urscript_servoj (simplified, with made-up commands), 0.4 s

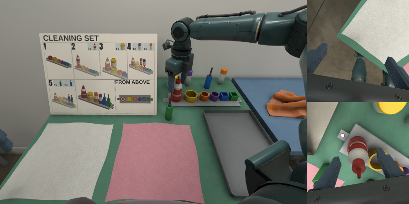R joints 111 51 -119 86 104 -81 9, 512 -333 85, -1 -2 -100, 35 -94 1, 68. L joints 108 58 -92 118 -76 97 -119, 387 229 164, 0 0 -100, 0 -100 0, 110. Torso joints 301. Base. Head -25 42. Camera 105 -35 435, 67 -31 -67, -42 -91 0
right: servoj([1.9432, 0.8934, -2.0709, 1.4935, 1.8105, -1.4055, 0.1613])
right: rq_move(98)
left: servoj([1.8795, 1.0039, -1.6057, 2.0538, -1.3181, 1.6918, -2.0775])
left: rq_move(0)
set_torso([0.301])
set_base([0.000, 0.000, 0.0000])
set_head([-0.4370, 0.7327])

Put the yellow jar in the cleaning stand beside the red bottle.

right: servoj([1.9739, 0.7979, -2.0393, 1.2666, 1.8753, -1.5102, 0.0320])
left: servoj([1.8816, 1.0027, -1.6044, 2.0519, -1.3155, 1.6943, -2.0777])
set_torso([0.300])
set_base([0.000, 0.000, 0.0004])
